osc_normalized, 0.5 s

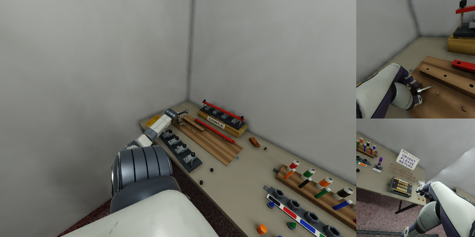R 337 -498 433, 0 0 -100, 100 0 0, 96, tips 15 -12 123, 21 106 124, 4 106 125, -13 107 122, -28 104 102. L 399 763 19, 35 2 -93, -28 -95 -12, 8, tips 15 -30 124, 15 -63 125, 7 -44 75, -10 -40 66, -22 -39 60. Base. Head 67 36. Camera 85 80 608, 32 74 -59, 92 -40 0

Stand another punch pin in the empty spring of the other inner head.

[0.000, 0.000, 0.000, 0.000, 0.000, 0.000, -1.00, 0.000, 0.000, 0.000, 0.000, 0.000, 0.000, 0.000, 0.000, 0.000, 0.000, 0.000, 0.000, 0.000, 0.000, 0.000, 0.001, -0.001, -0.011, 0.000, 0.000, 0.000, 0.99, 0.004, -0.038, -0.011, 0.006, 0.046, -0.009, 0.000, 0.000, -0.007, 0.000, 0.000, 0.000, 0.000, 0.000, 0.000, 0.000, 0.000, 0.000, 0.000, 0.000]
